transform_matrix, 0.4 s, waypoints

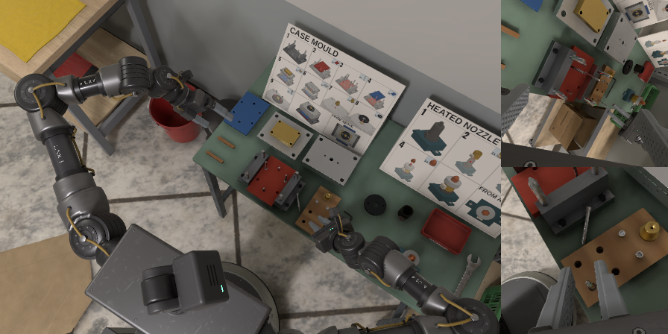R 437 -174 93, 30 58 -76, 89 -45 0, 22. L 522 226 242, 18 -68 -71, 19 -68 71, 110. Base. Camera 82 -179 1347, 30 20 -93, 51 -86 -2
right matrix: 0.343 0.891 0.297 0.437 0.681 -0.453 0.575 -0.174 0.647 0.005 -0.762 0.093; gripper: 0.022
left matrix: 0.965 0.187 0.182 0.522 0.261 -0.684 -0.681 0.226 -0.003 0.705 -0.709 0.242; gripper: 0.110
base: 0.000 0.000 0.000

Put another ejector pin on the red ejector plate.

right matrix: 0.344 0.892 0.292 0.436 0.683 -0.452 0.574 -0.176 0.644 0.002 -0.765 0.067
left matrix: 0.965 0.188 0.182 0.523 0.262 -0.684 -0.681 0.227 -0.004 0.705 -0.709 0.242
